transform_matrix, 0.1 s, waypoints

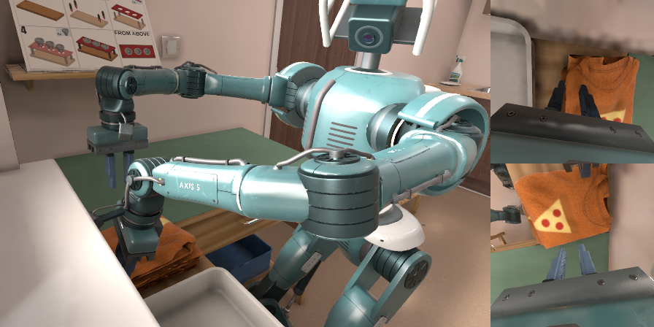R 556 -129 189, 5 3 -100, 95 32 6, 24. L 575 36 85, 28 -15 -95, 11 -98 19, 28. Base. Camera 585 549 516, -40 -83 -39, -91 41 7
right matrix: -0.316 0.947 0.053 0.556 0.949 0.315 0.028 -0.129 0.010 0.060 -0.998 0.189; gripper: 0.024
left matrix: 0.952 0.111 0.285 0.575 0.159 -0.975 -0.153 0.036 0.261 0.191 -0.946 0.085; gripper: 0.028
base: 0.000 0.000 0.000

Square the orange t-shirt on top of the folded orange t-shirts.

right matrix: -0.316 0.947 0.064 0.556 0.949 0.315 0.027 -0.128 0.006 0.069 -0.998 0.188
left matrix: 0.939 0.199 0.280 0.575 0.254 -0.951 -0.175 0.037 0.232 0.235 -0.944 0.080
